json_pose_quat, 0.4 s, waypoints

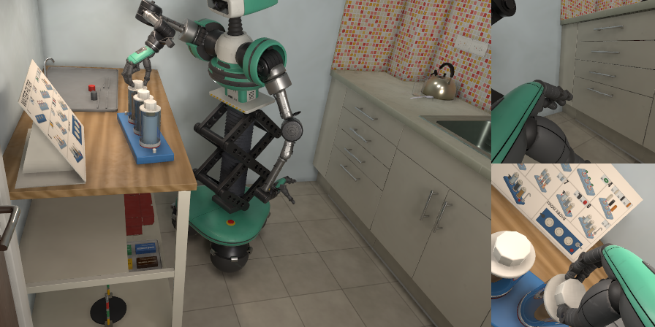R 544 20 1033, 2 0 -100, 98 -18 1, 35, tips 15 22 124, 24 70 125, 6 74 126, -10 43 56, -22 42 51. L -112 350 509, -77 31 -55, 60 63 -48, 96, tips 15 12 123, 21 -106 124, 4 -106 125, -13 -107 122, -28 -104 102. Base. Camera 1288 1376 1532, -63 -62 -47, -74 66 12
{"right": {"position": [0.544, 0.020, 1.033], "rotation": [0.005, 0.769, 0.640, 0.006], "gripper": 0.035, "thumb": [0.015, 0.022, 0.124], "index": [0.024, 0.070, 0.125], "middle": [0.006, 0.074, 0.126], "ring": [-0.010, 0.043, 0.056], "little": [-0.022, 0.042, 0.051]}, "left": {"position": [-0.112, 0.350, 0.509], "rotation": [0.470, -0.424, -0.772, 0.054], "gripper": 0.096, "thumb": [0.015, 0.012, 0.123], "index": [0.021, -0.106, 0.124], "middle": [0.004, -0.106, 0.125], "ring": [-0.013, -0.107, 0.122], "little": [-0.028, -0.104, 0.102]}, "base": [0.000, 0.000, 0.000]}

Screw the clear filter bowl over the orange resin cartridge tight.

{"right": {"position": [0.546, 0.019, 1.033], "rotation": [0.008, 0.926, 0.378, 0.006], "gripper": 0.022, "thumb": [0.016, 0.022, 0.124], "index": [0.024, 0.071, 0.125], "middle": [0.006, 0.073, 0.126], "ring": [-0.011, 0.043, 0.056], "little": [-0.021, 0.042, 0.050]}, "left": {"position": [-0.112, 0.350, 0.508]}}
